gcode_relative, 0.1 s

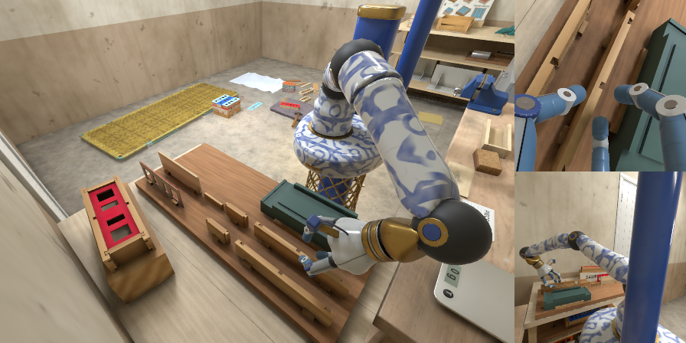R 553 214 104, 1 -60 -80, -100 0 -1, 34, tips 0 -25 146, 21 12 146, -21 12 147. Base. Camera 824 308 544, -57 -50 -65, -65 76 -1

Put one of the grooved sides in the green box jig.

G91 G1 X-0.8 Y-1.8 Z-8.2 A-0.1 B0.3 C0.0 S34.0
